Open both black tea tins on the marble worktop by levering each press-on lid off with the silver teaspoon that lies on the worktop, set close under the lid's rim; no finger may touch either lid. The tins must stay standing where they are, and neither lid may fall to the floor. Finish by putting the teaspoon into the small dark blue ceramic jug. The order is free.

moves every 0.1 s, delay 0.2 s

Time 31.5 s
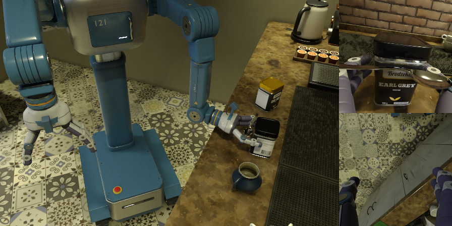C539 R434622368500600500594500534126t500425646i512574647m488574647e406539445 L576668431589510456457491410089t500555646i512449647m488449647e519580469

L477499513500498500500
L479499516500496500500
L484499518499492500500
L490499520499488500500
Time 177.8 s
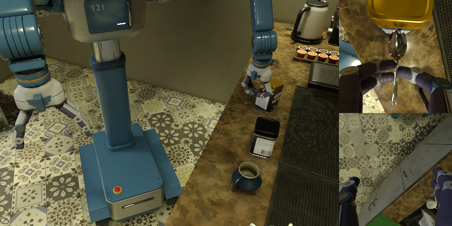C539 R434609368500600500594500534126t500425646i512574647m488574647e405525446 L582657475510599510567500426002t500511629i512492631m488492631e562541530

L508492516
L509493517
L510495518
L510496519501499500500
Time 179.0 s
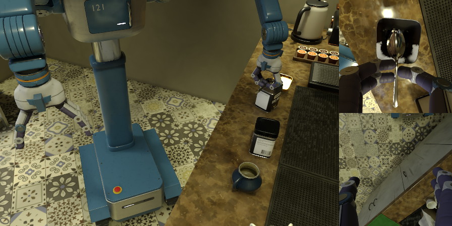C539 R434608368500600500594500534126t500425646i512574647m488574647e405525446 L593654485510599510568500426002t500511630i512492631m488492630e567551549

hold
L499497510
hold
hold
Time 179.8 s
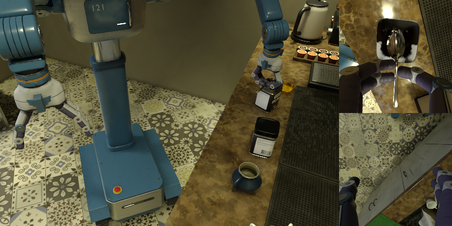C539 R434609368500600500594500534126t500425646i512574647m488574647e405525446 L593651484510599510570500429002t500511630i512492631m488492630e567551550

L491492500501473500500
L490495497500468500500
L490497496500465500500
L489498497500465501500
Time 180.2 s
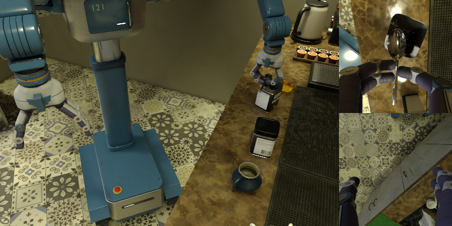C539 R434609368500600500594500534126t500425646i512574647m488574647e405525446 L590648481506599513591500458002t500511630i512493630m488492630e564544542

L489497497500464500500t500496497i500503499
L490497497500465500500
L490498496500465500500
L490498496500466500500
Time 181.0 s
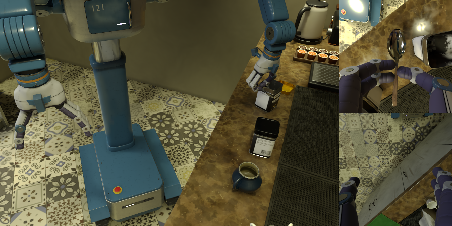C539 R434609368500600500594500534126t500425646i512574647m488574647e405525446 L581649472492599512583500556002t500511629i512492631m488492630e560539528

L490497496500465500500
L490498497500465500500
L490498497500464500500
L490498496500464500500
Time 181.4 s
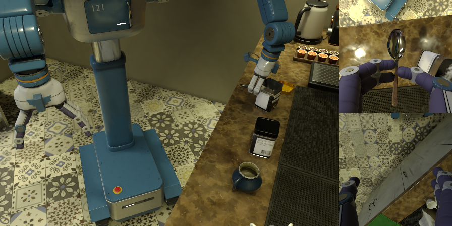C539 R434609368500600500594500534126t500425646i512574647m488574647e405525446 L577649468488599507545500589002t500511629i512492631m488492630e559538526

L489498496500465500500
L489498496500464500500
L490497496500464500500
L489497497501465500500
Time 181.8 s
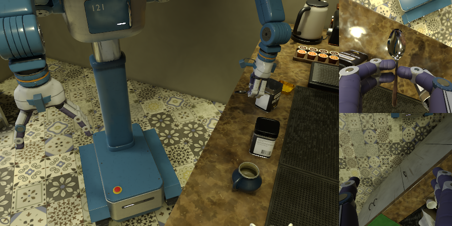C539 R434608368500600500594500534126t500425646i512574647m488574647e405525446 L573649463486599499495500600002t500511629i512492631m488492630e559537526

L489498497501465500500
L489499497500465500500
L490498496500464500500
L490498496500464500500
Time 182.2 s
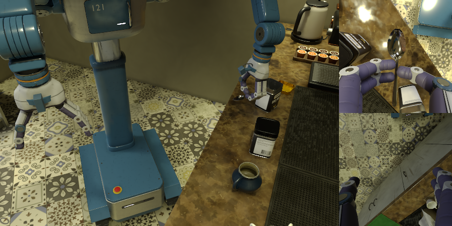C539 R434609368500600500594500534126t500425646i512574647m488574647e405525446 L568649459488599493447500585002t500511629i512492631m488492630e557535525

L490498497500465500500
L489498497500464500500
L489498496500465500500
L489499496500465500500
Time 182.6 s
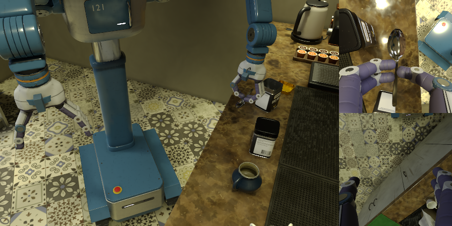C539 R434608368500600500594500534126t500425646i512574647m488574647e405525446 L564649454493599488412500547002t500511629i512492631m488492630e554532522

L489499496500465500500
L489499496500465500500i500504497m500502500
L490498496500464500500
L490498496500464500500
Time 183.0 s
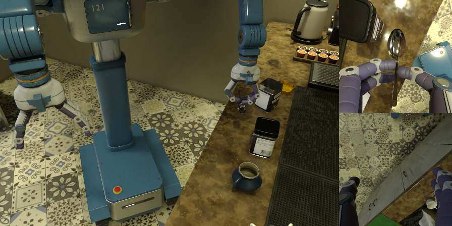C539 R434608368500600500594500534126t500425646i512574647m488574647e405525446 L560649450500599486400500498002t500511629i512492631m488492630e549528514

L489499495500465499500
L489499495500465499500
L490499494500465500500
L491499493500465500500
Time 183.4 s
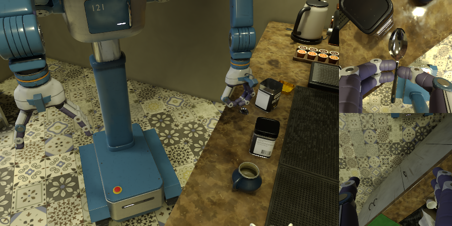C539 R434608368500600500594500534126t500425646i512574647m488574647e405525446 L555649445508599489417501444002t500511629i512493630m488491631e539525504

L491502493500466500500
L491506494499470500500i500503499m500504498
L493515496499476500500
L496524499500483499500
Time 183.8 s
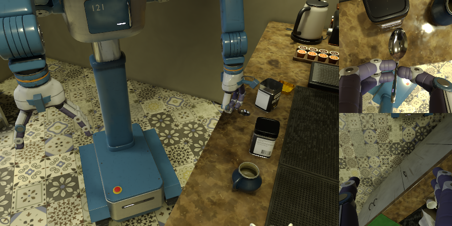C539 R434608368500600500594500534126t500425646i512574647m488574647e405525446 L551651440512599493451500413002t500511629i512493630m488491631e530525495

L499530501500491499500
L500529503
L501518504
L501506505
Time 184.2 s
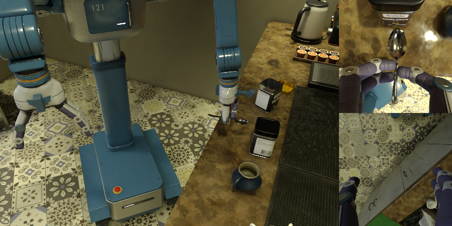C539 R434609368500600500594500534126t500425646i512574647m488574647e405525446 L550662439513599495462500408001t500511629i512493631m488492631e528533487

hold
hold
hold
hold
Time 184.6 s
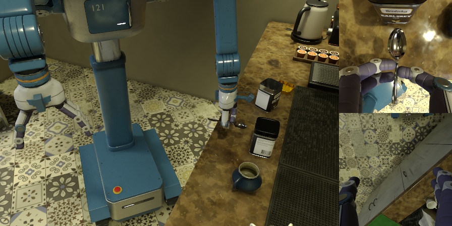C539 R434608368500600500594500534126t500425646i512574647m488574647e405525446 L550663440513599495461500408001t500511629i512492631m488492631e529534486

L503500502500499500500
L506500502500498500500
L508500502500498499500
L508500501500498499500
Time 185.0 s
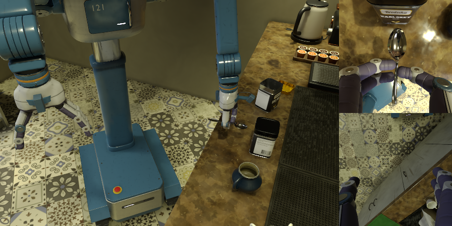C539 R434609368500600500594500534126t500425646i512574647m488574647e405525446 L551664439512599495462500407001t500511629i512492631m488492631e529535486

L509500501500498499500
L509500501
L508500501500499499500
L506499501
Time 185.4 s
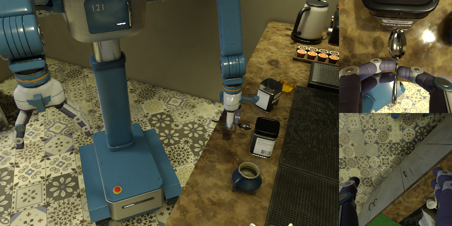C539 R434609368500600500594500534126t500425646i512574647m488574647e405525446 L555664438513599495464500407001t500511629i512492631m488492631e531536486

L503496502
L501493504
L500491504
L500490504
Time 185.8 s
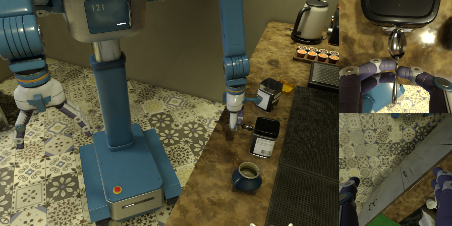C539 R434609368500600500594500534126t500425646i512574647m488574647e405525446 L556663437513599495465500406001t500511629i512492631m488492631e532536487

L500490504
L501489503
L502490503
L504491503
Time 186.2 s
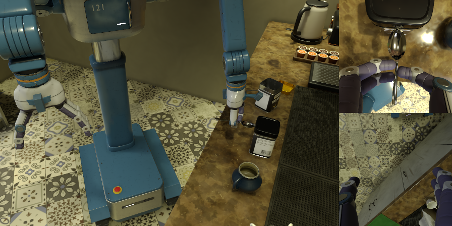C539 R434608368500600500594500534126t500425646i512574647m488574647e405525446 L556659437513599495465500406001t500511629i512492631m488492631e531534489

L506491502
L509491500
L512493499
L513495499
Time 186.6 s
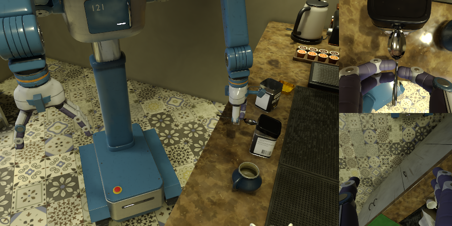C539 R434608368500600500594500534126t500425646i512574647m488574647e405525446 L559656436513599495465500406001t500511629i512492631m488492631e532532490

L514496499
L515497498
L516498498
L514498499
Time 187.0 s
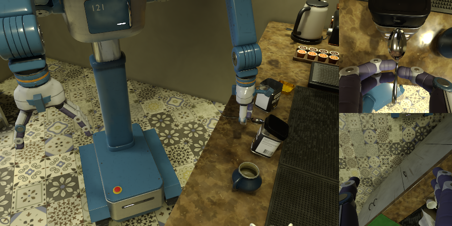C539 R434608368500600500594500534126t500425646i512574647m488574647e405525446 L564655434513599495465500406001t500511629i512492631m488492631e535534491

L512498499
L511498500
L507498501
hold
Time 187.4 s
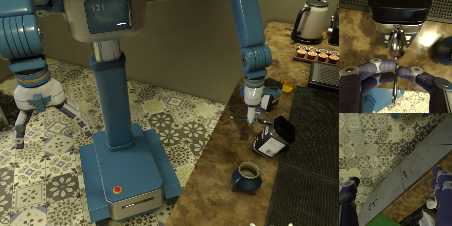C539 R434608368500600500594500534126t500425646i512574647m488574647e405525446 L570655432513599495465500406001t500511629i512492631m488492631e537536491

hold
hold
hold
hold
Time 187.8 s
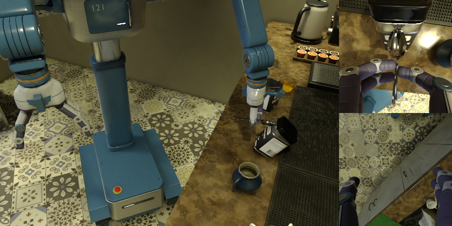C539 R434608368500600500594500534126t500425646i512574647m488574647e405525446 L570655432513599495465500406001t500511629i512492631m488492631e537537491

L499499504
L498499505
L496499505
L495499506
L494500506
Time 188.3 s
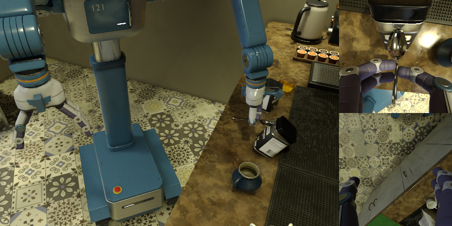C539 R434608368500600500594500534126t500425646i512574647m488574647e405525446 L569655433513599495465500406001t500511629i512492631m488492631e537536491

L494500506
L493500506
L492501507
L492502507
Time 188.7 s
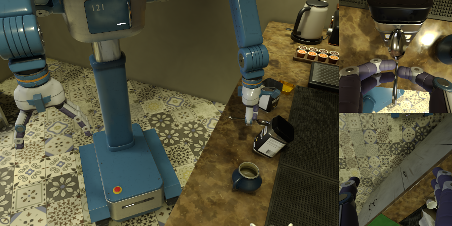C539 R434608368500600500594500534126t500425646i512574647m488574647e405525446 L566655434513599495465500406001t500511629i512492631m488492631e536535491

L493502507
L493502507
L493502506
L493502506
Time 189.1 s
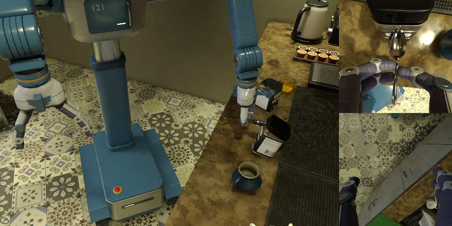C539 R434608368500600500594500534126t500425646i512574647m488574647e405525446 L563657435513599495465500406001t500511629i512492631m488492631e534534490

L494502507
L495502506
L495502506
L496502505
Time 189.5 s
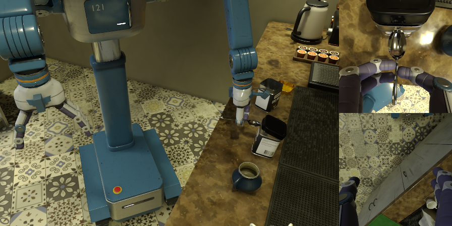C539 R434608368500600500594500534126t500425646i512574647m488574647e405525446 L560658436513599495465500406001t500511629i512492631m488492631e533534490

L497501505
L497501505
L498501505
L498501505
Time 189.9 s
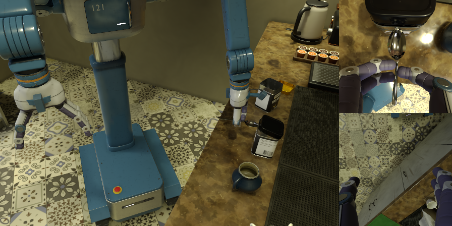C539 R434608368500600500594500534126t500425646i512574647m488574647e405525446 L558659437513599495465500406001t500511629i512492631m488492631e532534489

L498500505
hold
hold
hold
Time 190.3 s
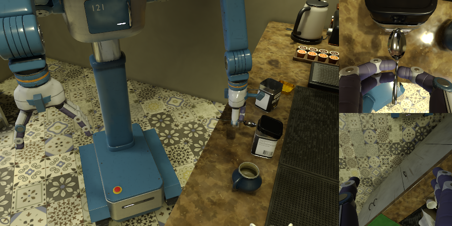C539 R434608368500600500594500534126t500425646i512574647m488574647e405525446 L557660437513599495465500406001t500511629i512492631m488492631e532534489

L499495504501500502500
L498491505502500505500
L498487504503499508500
L500486503503499508500
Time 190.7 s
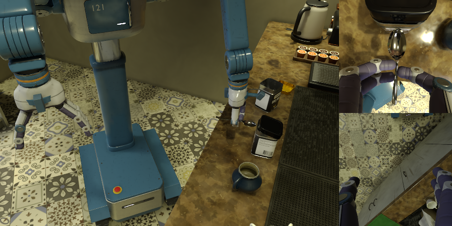C539 R434609368500600500594500534126t500425646i512574647m488574647e405525446 L556658437510599496465500406001t500511629i512492631m488492631e533534490

L502485502503500508500
L503487502503500506500
L504491502502500504500
L506495502
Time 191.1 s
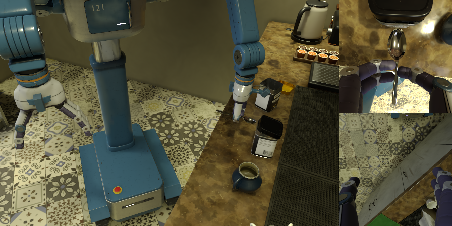C539 R434608368500600500594500534126t500425646i512574647m488574647e405525446 L557653437498600500465500406001t500511629i512492631m488492631e535533492

L507498501
L506499501
L506499501
L506498501
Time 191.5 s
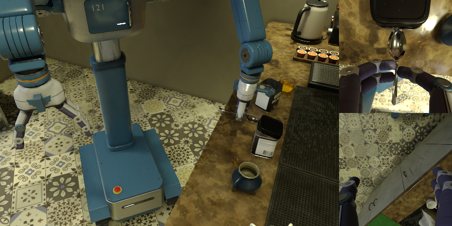C539 R434608368500600500594500534126t500425646i512574647m488574647e405525446 L559652436496600501465500406001t500511629i512492631m488492631e536534492

L506499501
L506499501
L505499502
hold
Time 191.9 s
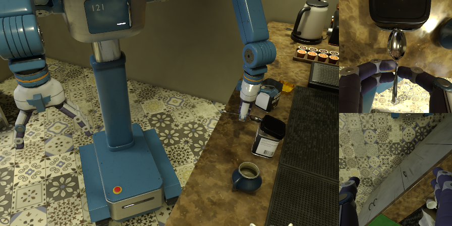C539 R434608368500600500594500534126t500425646i512574647m488574647e405525446 L561652435497600501465500406001t500511629i512493631m488492631e537535492

hold
hold
L497499504
L495499505
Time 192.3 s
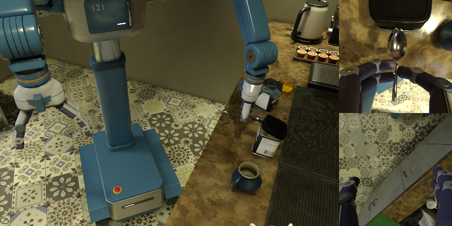C539 R434608368500600500594500534126t500425646i512574647m488574647e405525446 L562652435497600501465500406001t500511629i512493631m488492631e537535492

L494499506
L494498505
L495498505
L496499505
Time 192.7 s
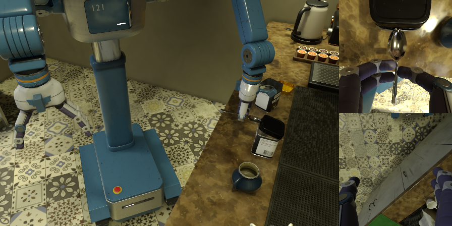C539 R434608368500600500594500534126t500425646i512574647m488574647e405525446 L559652436497600501465500406001t500511629i512493631m488492631e536534492

L495501505499500498500
L495504505498500496500
L496508505498499493500
L497512505498499491500
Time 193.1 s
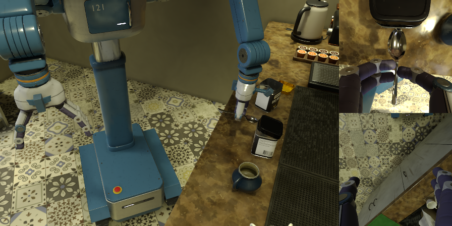C539 R434608368500600500594500534126t500425646i512574647m488574647e405525446 L557653437499600500465499407001t500511629i512493631m488492631e535533492

L499513505497500491500
L501512504497500491500
L503507503
L503502503
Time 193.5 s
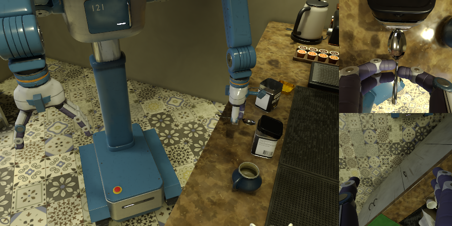C539 R434609368500600500594500534126t500425646i512574647m488574647e405525446 L557659437511599496465500406001t500511629i512492631m488492631e532533489

Lt500497498m500504497
L501499504
hold
hold
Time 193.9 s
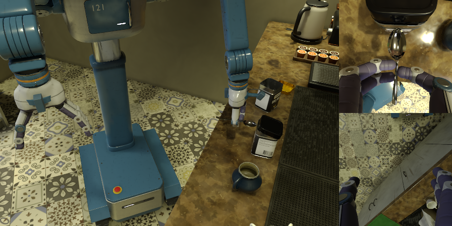C539 R434608368500600500594500534126t500425646i512574647m488574647e405525446 L557659437513599496465500406002t500511629i512493631m488492630e532534489

L502499503
L503499502
L503498502
L502497503
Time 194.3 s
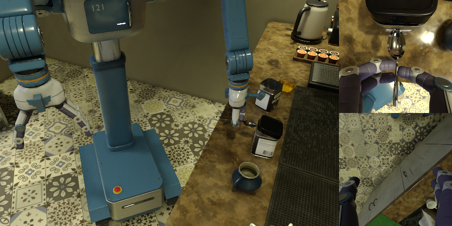C539 R434608368500600500594500534126t500425646i512574647m488574647e405525446 L558660437513599496465500406002t500511629i512493631m488492630e532534489

L502495503
L502495503
L501494503t500496498i500503498m500502499
L501494504
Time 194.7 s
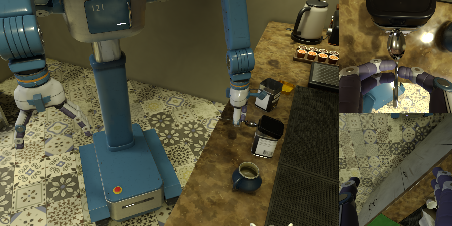C539 R434608368500600500594500534126t500425646i512574647m488574647e405525446 L558658437513599496465500406002t500511629i512493631m488493630e533534489

L501495504
L501495503
L501495503
L502495503
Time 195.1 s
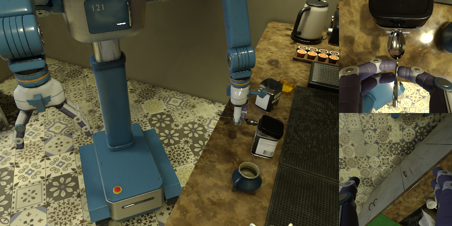C539 R434608368500600500594500534126t500425646i512574647m488574647e405525446 L558657437513599496465500406002t500511629i512493631m488492630e533533490

L502496503
L502495503
L503495503
L503495503
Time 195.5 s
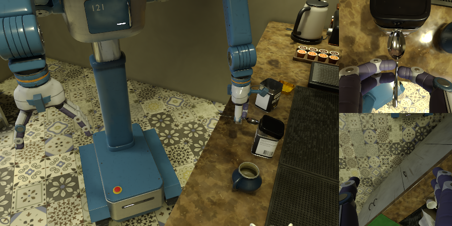C539 R434608368500600500594500534126t500425646i512574647m488574647e405525446 L559655436513599496465500406002t500511629i512493631m488492630e533532491

hold
L501498503
L501499503
hold
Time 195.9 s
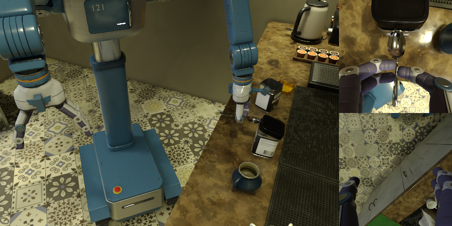C539 R434608368500600500594500534126t500425646i512574647m488574647e405525446 L560654436513599496465500406002t500511629i512493631m488492630e533532491

hold
L499499504
L496500505
L495500506
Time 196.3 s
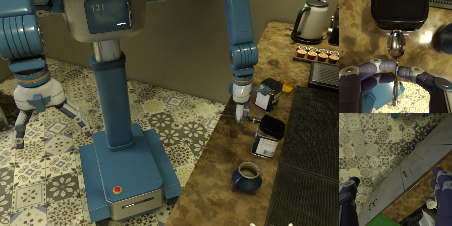C539 R434608368500600500594500534126t500425646i512574647m488574647e405525446 L560654436513599496465500406002t500511629i512493631m488492630e533532491

L495500507500500499500
L496501510500504499500
L498501515500508500500
L501502520500512500500
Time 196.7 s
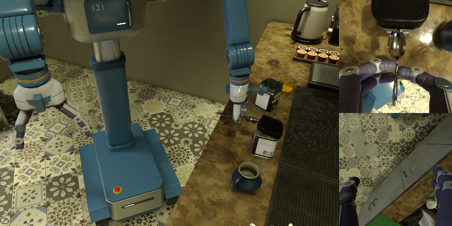C539 R434609368500600500594500534126t500425646i512574647m488574647e405525446 L557655438513599495463500407002t500511629i512493631m488492630e532531491

L503502523500516500500
L507503525500519500500
L510503528501522499500
L512503528501523499500
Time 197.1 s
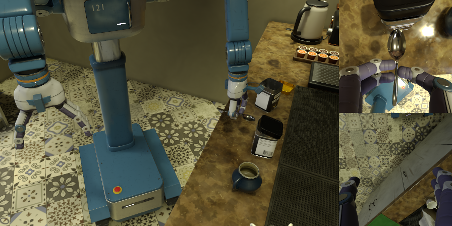C539 R434609368500600500594500534126t500425646i512574647m488574647e405525446 L559657446510599492439500421002t500511629i512493631m488492630e539530498

L513502528501523500500
L516502525500523500500
L519502523500524500500m500502500
L521501520501525499500
